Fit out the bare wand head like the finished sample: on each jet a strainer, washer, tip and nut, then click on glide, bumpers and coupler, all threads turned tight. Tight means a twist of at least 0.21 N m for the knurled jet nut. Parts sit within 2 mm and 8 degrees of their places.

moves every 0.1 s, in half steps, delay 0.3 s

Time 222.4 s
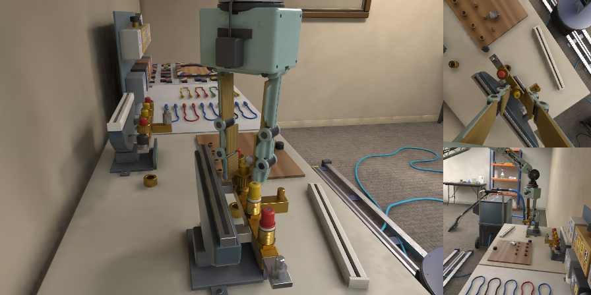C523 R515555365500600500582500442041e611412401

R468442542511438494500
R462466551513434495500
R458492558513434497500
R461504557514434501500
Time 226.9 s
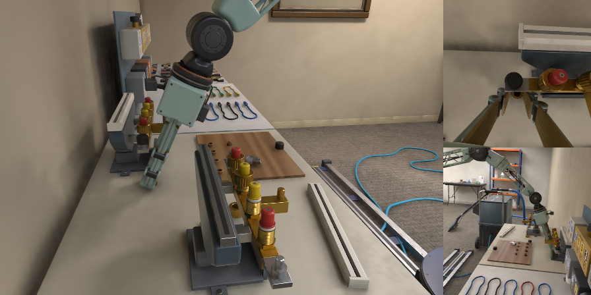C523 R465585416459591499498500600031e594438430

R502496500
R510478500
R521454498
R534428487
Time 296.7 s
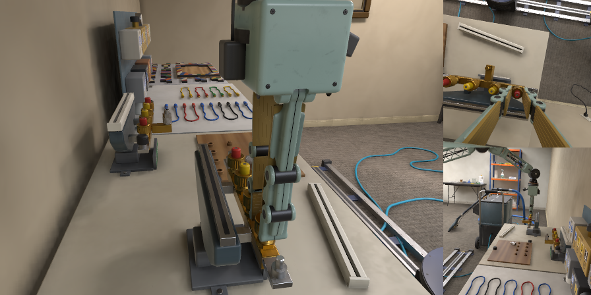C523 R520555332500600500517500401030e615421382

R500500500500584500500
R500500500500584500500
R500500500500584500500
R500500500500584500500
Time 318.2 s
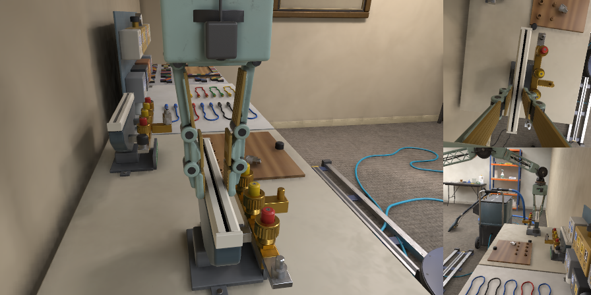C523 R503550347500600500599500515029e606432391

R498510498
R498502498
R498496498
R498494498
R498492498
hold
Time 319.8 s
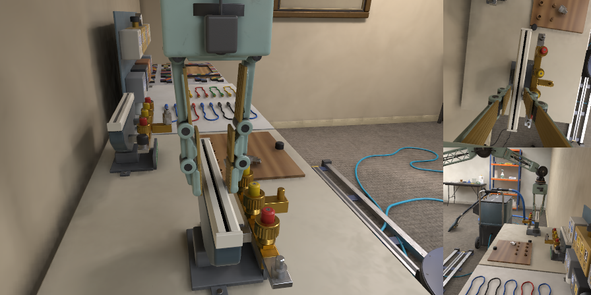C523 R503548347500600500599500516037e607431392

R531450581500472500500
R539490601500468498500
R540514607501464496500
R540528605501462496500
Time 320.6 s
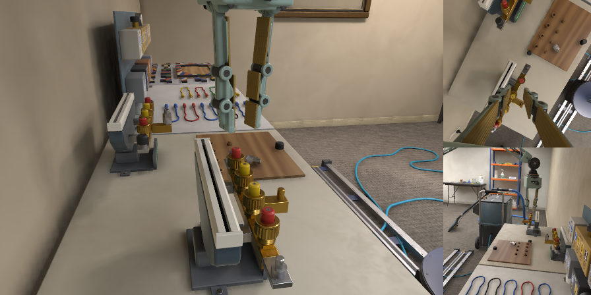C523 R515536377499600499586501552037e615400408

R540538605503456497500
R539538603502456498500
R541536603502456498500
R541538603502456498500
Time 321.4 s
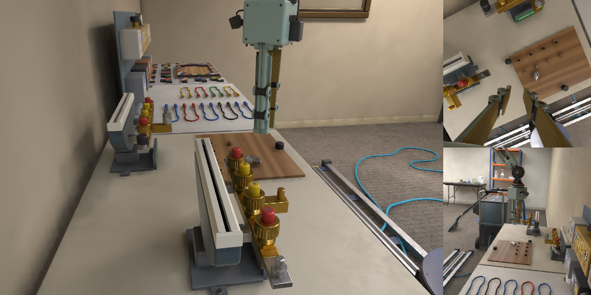C523 R531553420499600499538501592037e618388432

R541540603502464498500
R539538601502466498500
R537540600502468498500
R535540592502474498500
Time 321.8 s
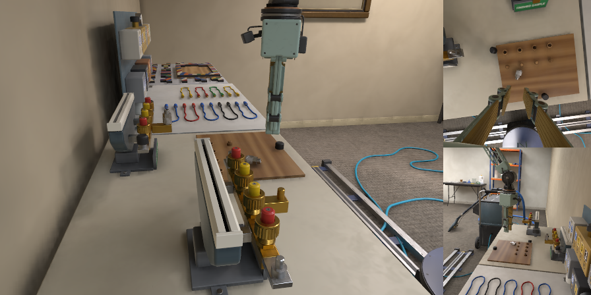C523 R540561441500600499510501599037e617387444

R530538578502480498500
R521530554504486501500
R514524532
R506518511
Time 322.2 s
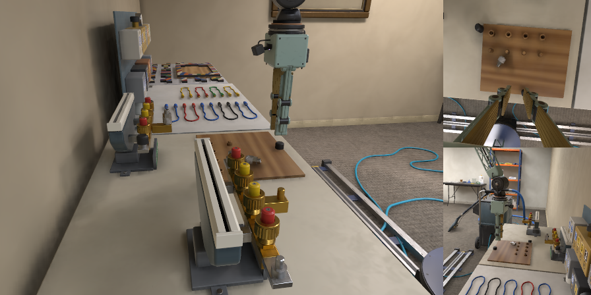C523 R548569461500600498489502599037e616388458

R502512502
R500506500
hold
hold
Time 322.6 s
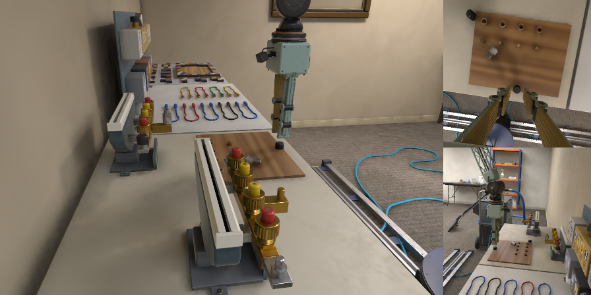C523 R550574467500600499484501599037e615390463

hold
hold
R498516498
R498532498
R498542498
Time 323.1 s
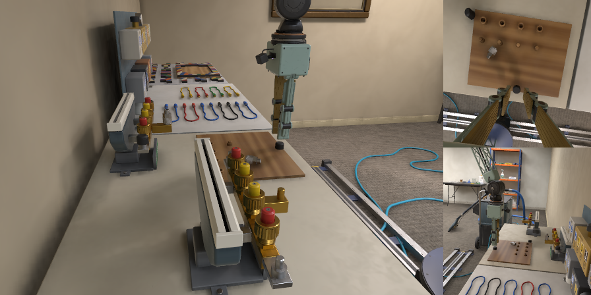C523 R550574467500600500484500599037e615391463

R500534500
R502524500
R500514500
hold
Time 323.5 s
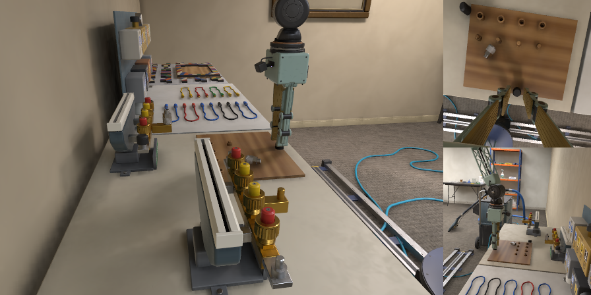C523 R550581467500600500484500599037e612395462

R500502500
hold
hold
R500500500500500500479
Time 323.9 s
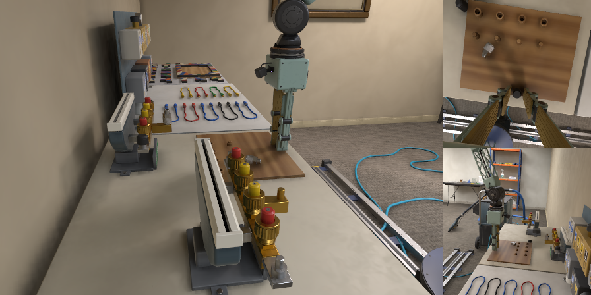C523 R550583467500600500484500599037e610397463

hold
hold
hold
hold
hold
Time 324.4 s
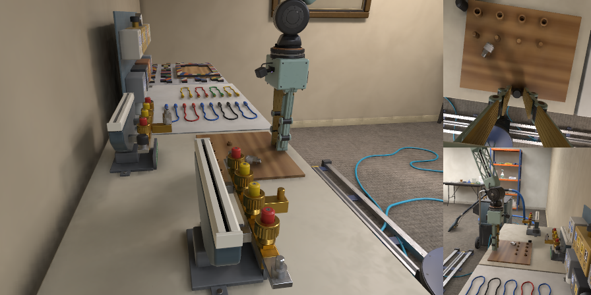C523 R550583467500600500484500599031e610397463

R498496498
R496480491
R488462479500498500500
R475452454500488500500
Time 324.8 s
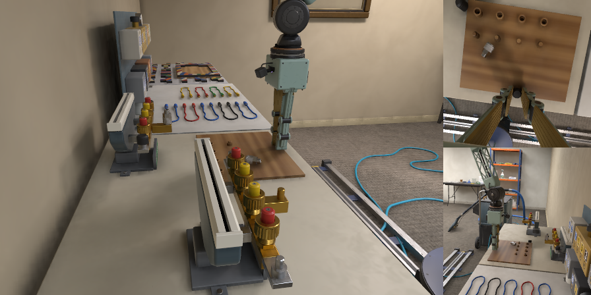C523 R550583467500600500484500599024e610397463

R460452430500480498500
R454458412500472498500
R449460405500468500500
R448464402498464502500
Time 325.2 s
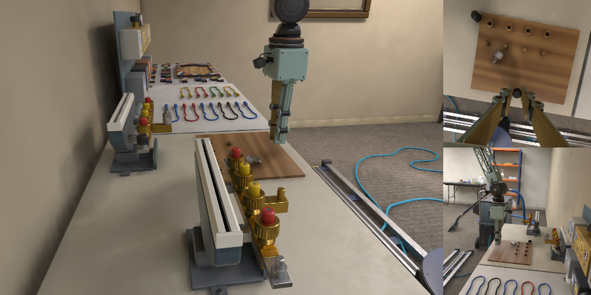C523 R546575460499600500479500598024e613393459

R446466402498460502500
R445466404498458502500
R447466404498460502500
R450466403498460502500
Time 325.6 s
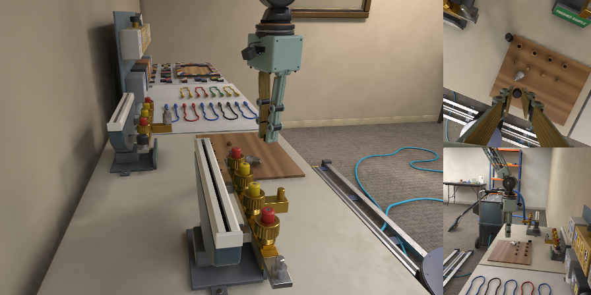C523 R536567441501600501456500590024e613393446

R448466403498460502500
R448464403498464502500
R447466404498466502500
R452472412497472503500
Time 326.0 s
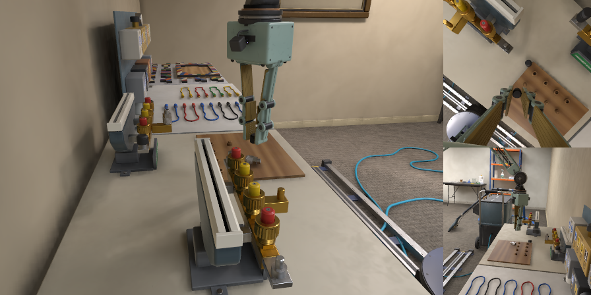C523 R525560421501600501432500573024e612397434

R458476423497478503500
R470484442497486503500
R480494463
R488500479
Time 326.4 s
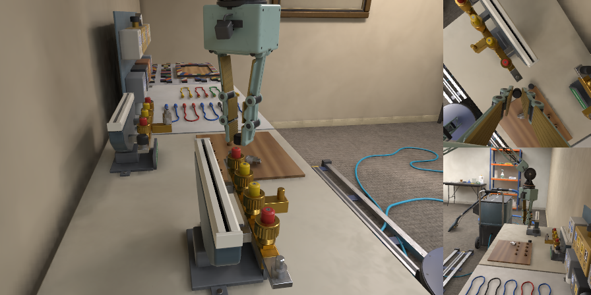C523 R514553401501600501417500556024e610403423

R492504488
R497506495
R500506500
hold
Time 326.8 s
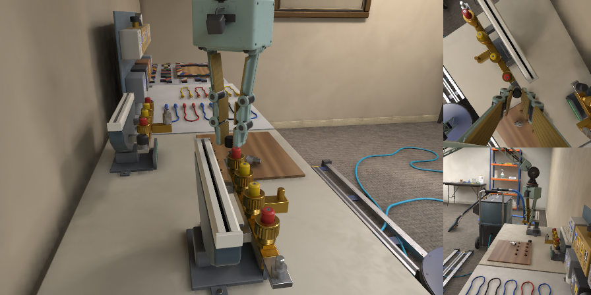C523 R510551394500600500414500552024e609407418

hold
hold
R500502500
R500506500
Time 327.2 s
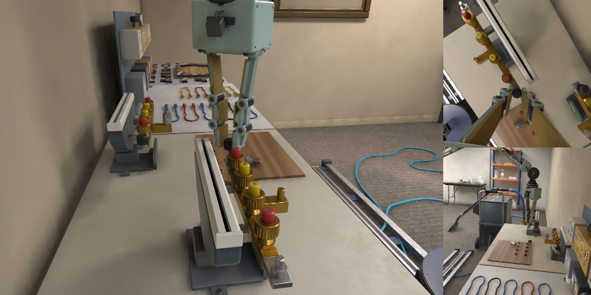C523 R510552394500600500415500552024e609407418

R500510500
R500510500
R500510500
R500508500
R500508500
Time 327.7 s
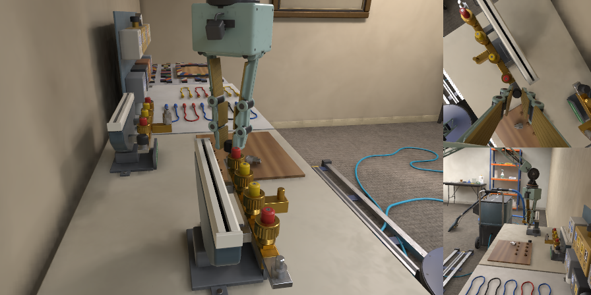C523 R510554394500600500415500552024e608408418

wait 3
R498506500
R496504499
R497504497
R499504496
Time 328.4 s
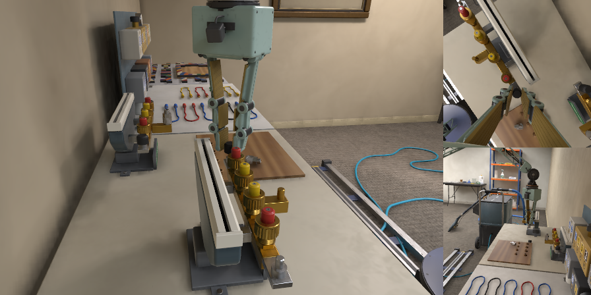C523 R510554394500600500415500552024e608408418

hold
R502504498
hold
R502504500
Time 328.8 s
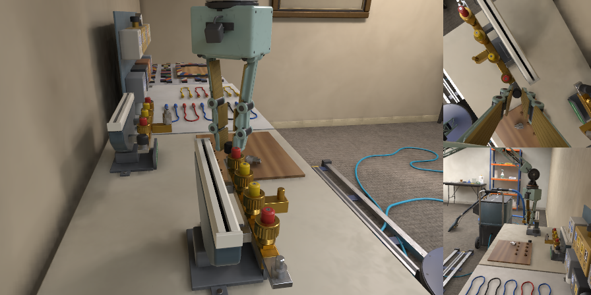C523 R510554394501600501415500552024e608409418

R502502502
R499500504
R498500502
R496500501
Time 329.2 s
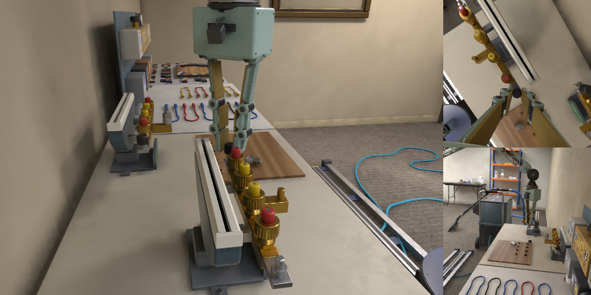C523 R510555394500600500415500552024e608408418

R496500499
R497500497
R498502498
hold
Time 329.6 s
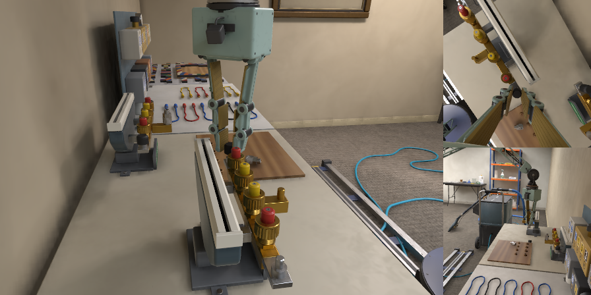C523 R510555394500600500415500552024e608409418

R500502500
hold
hold
R498506500
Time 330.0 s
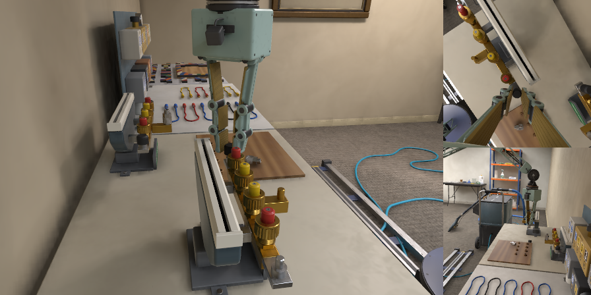C523 R510555394500600500415500552024e608409418

R500514500
R500520500
R500520500
R498522500
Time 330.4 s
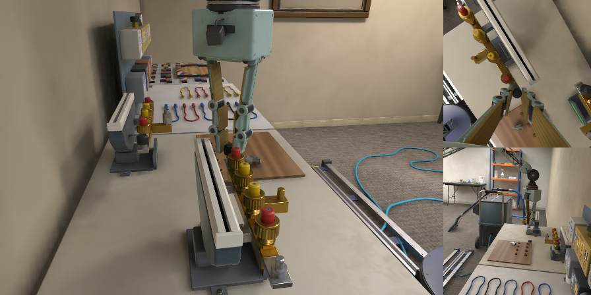C523 R510556394500600500415500552024e608409418

R498528500
R498530500
R498532500
R498534500
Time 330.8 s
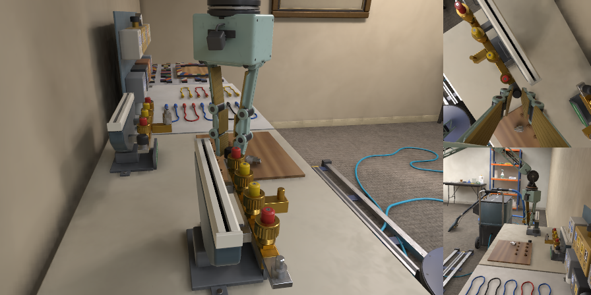C523 R510557394500600500415500552024e607410418

hold
hold
R498522500
R498510500
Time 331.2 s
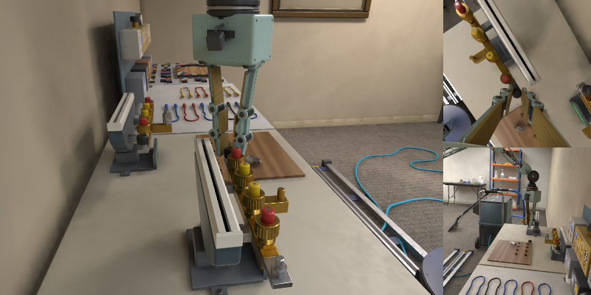C523 R510557394500600500415500552024e607410418

R498502500
R498496500
R498494500
R498492500
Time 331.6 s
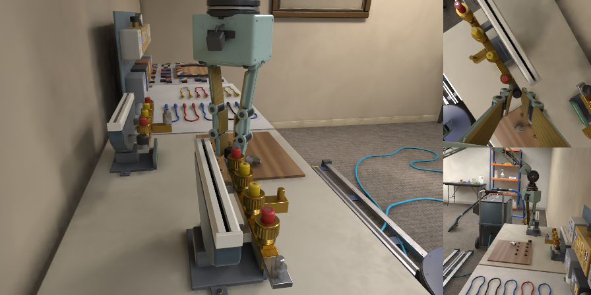C523 R510557394500600500415500552024e607410418

hold
hold
R498492500500500500513
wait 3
R500490500
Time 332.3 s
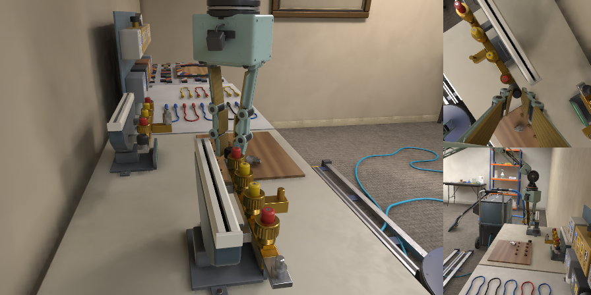C523 R510557394500600500415500552024e607410418

R499470504
R496456509502488498500
R492458519507466495500
R489472524512450492500
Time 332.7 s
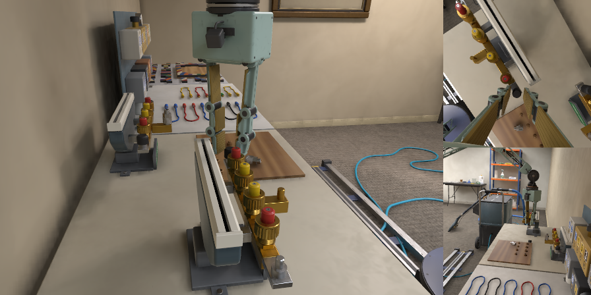C523 R510556394500600500415500552038e608409418

R489482530516444493500
R489498530517444496500
R490512528516444500500
R488536526516450501500
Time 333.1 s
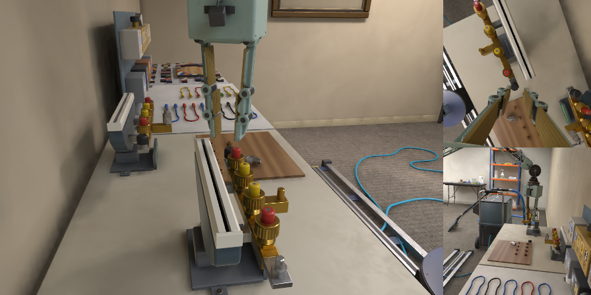C523 R509547397502600504406500533038e608407418

R488558526514462501500
R488580526508478502500
R490592526504490501500
R493586523
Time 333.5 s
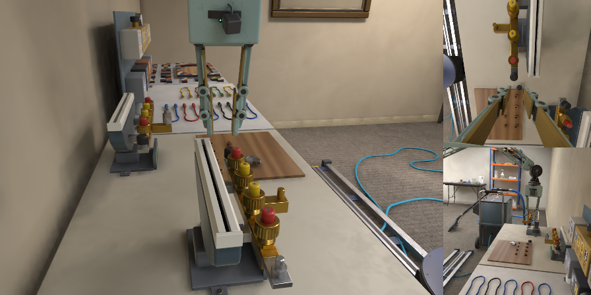C523 R506549403499599515400500495038e607410416

R495572515
R496548509
R499530506
R499518504
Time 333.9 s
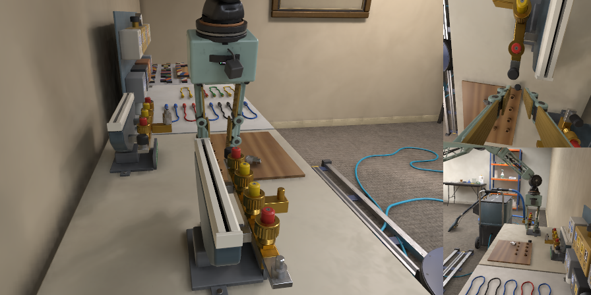C523 R504567408498598519401501484038e603420416

R500510502
R500506502
R500502500
hold
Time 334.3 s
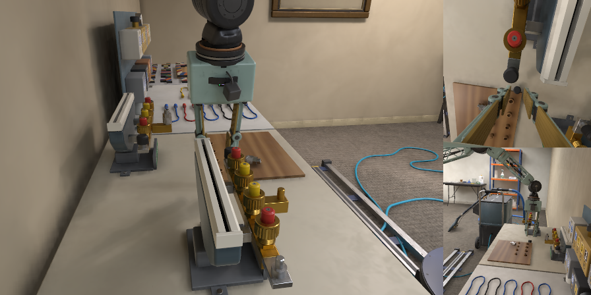C523 R504574410498598519401501484038e601425417

hold
R500520500
R500540502
R499548504
R499536504
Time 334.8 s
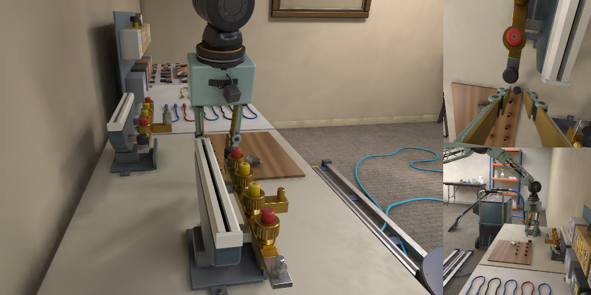C523 R504575410497598519401500484038e601425417

R500520502
R500514502
R500506502
hold
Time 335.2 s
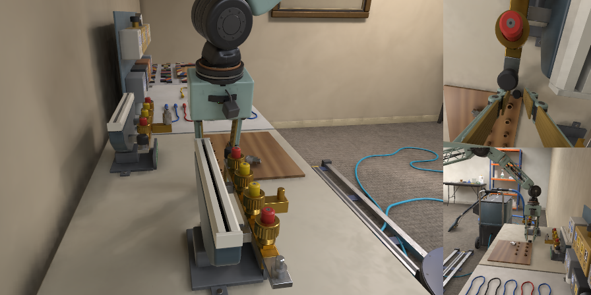C523 R503583411498598519401501484038e599431417

hold
hold
hold
hold
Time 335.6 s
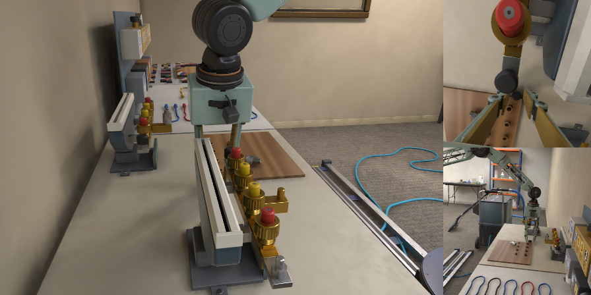C523 R503585411497598519401500484038e598432417

R500500500500500500479
hold
hold
hold
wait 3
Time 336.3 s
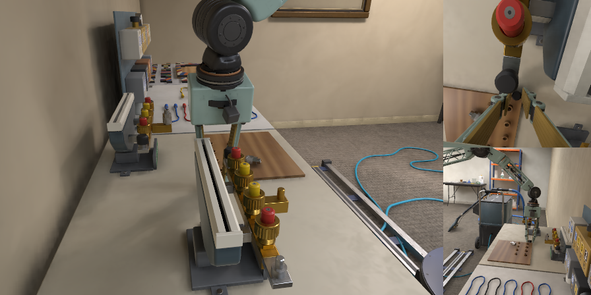C523 R503585411497598519401500484025e598432417

R500500500500500500492
R500488500
R500466500
R500438500498498500500
R500416500496496499500
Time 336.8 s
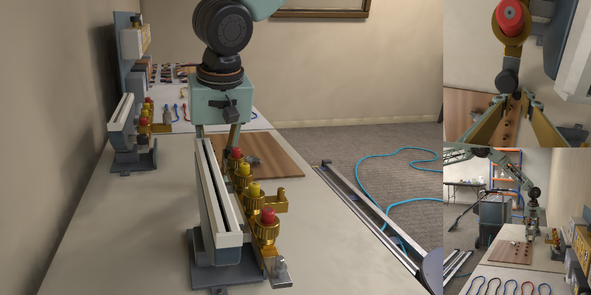C523 R503585411497598519401500484024e598432417

R500398498495494497500
R501390494493492496500
R504394482491490496500
R507398467491488496500
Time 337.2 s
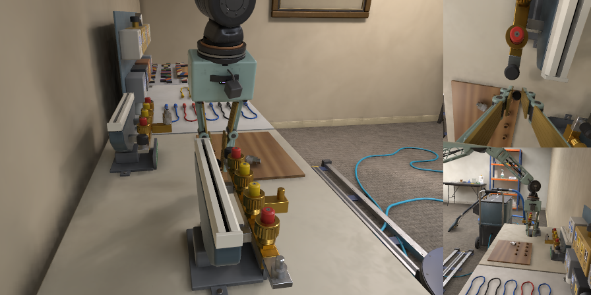C523 R503571411496598517402499482024e601423418

R510408445491488496500
R514422425491488494500
R520440410491486494500
R520456400491486496500
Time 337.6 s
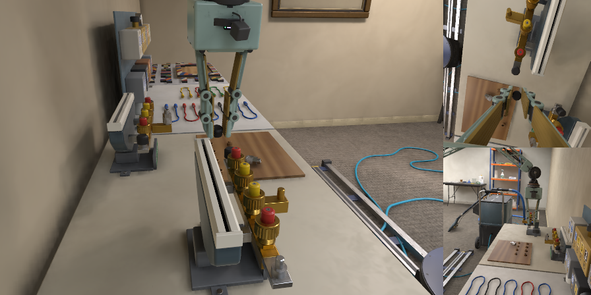C523 R505549406496599511403499474024e607409420

R523468396489486495500
R522472392487486495500
R524472393487486493500
R524472393487486493500
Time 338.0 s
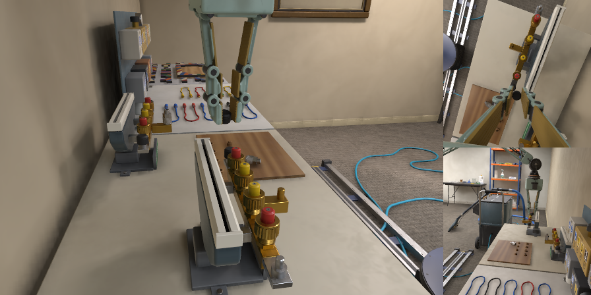C523 R508537387498600505406500465024e612402414

R521474394487486493500
R524474393487484493500
R524478393487486495500
R522484390487486495500
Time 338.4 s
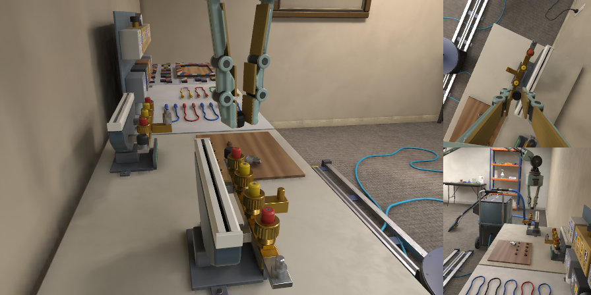C523 R513531365502600497410501456024e615403405

R521500394489488494500
R521522396489488494500
R519552406489488494500
R517574422491490496500
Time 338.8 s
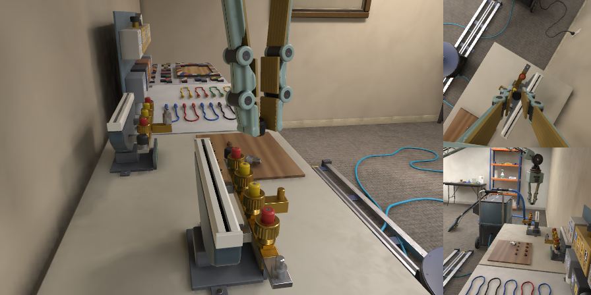C523 R518526342506599491416500446024e616406396

R511588441491492496500
R509584457493492496500
R504568470492496498500
R504548482
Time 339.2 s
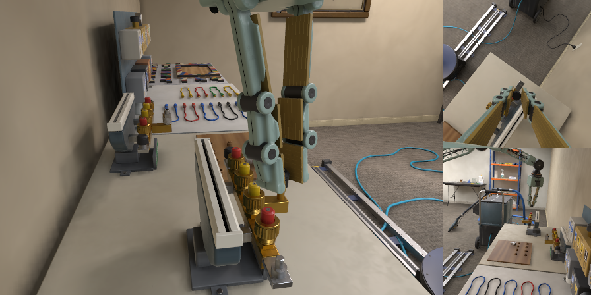C523 R522537324511598487420501440024e614419386

R502530492498500502500
R501516496
R500514498
R500508500
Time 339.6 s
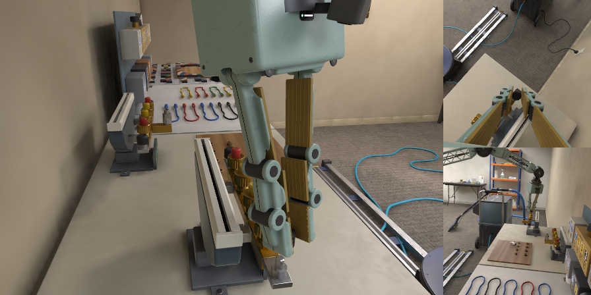C523 R523549319513598484422501438024e612429383

hold
R500502500
hold
hold
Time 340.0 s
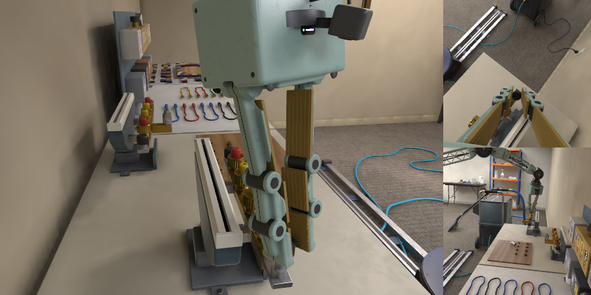C523 R523552318513598484422500437024e611430382

R500500502498500500500
R498502502497500497500
R498502502495500497500
R498504502495500495500
R500502502495500497500
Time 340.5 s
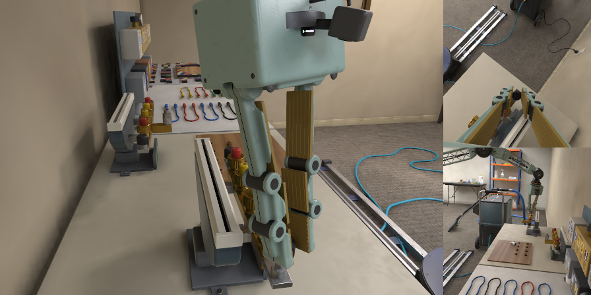C523 R523552318513598484422500437024e611430382

R498504502495500497500
R500504502
R500508500
R500510500
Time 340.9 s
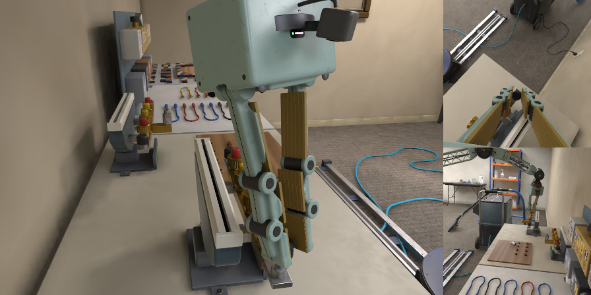C523 R523553319516597480422500437024e610432384

R500508500
R500508500
hold
hold
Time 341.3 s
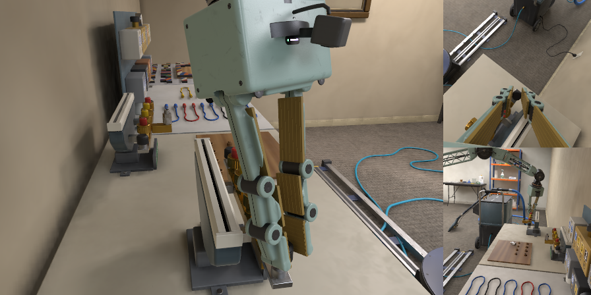C523 R523554319516596479422500437024e609433385

hold
R500506500
R500514500
R500520500
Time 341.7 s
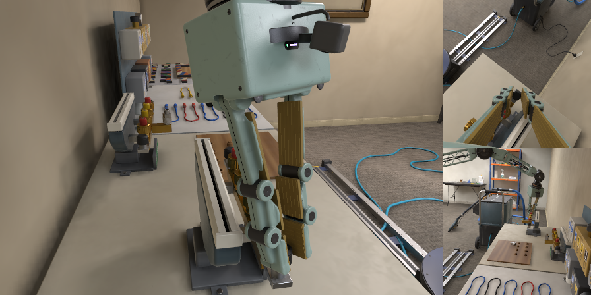C523 R523555319516596479422500437024e609434385

R500520500
R500522500
R500528500
R502530500
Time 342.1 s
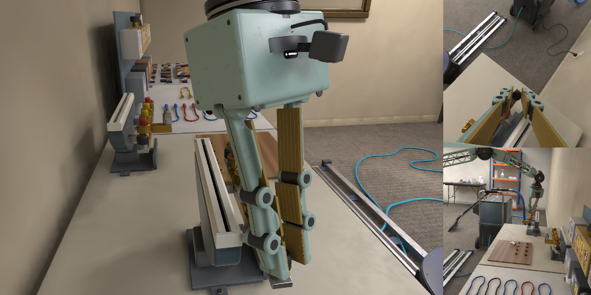C523 R523556319516596479422500437024e609435385

R502532500
hold
hold
R500520500
